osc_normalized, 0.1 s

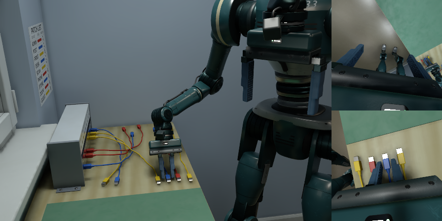R 322 -287 15, 32 38 -87, 77 -64 0, 23. L 524 181 426, 0 0 -100, 0 -100 0, 110. Base. Camera 1074 430 615, -68 -65 -33, -68 73 -4

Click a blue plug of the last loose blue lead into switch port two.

[0.000, 0.000, 0.000, 0.000, 0.000, 0.000, 1.00, 0.000, 0.000, 0.000, 0.000, 0.000, 0.000, -1.00, 0.000, 0.000, 0.000]
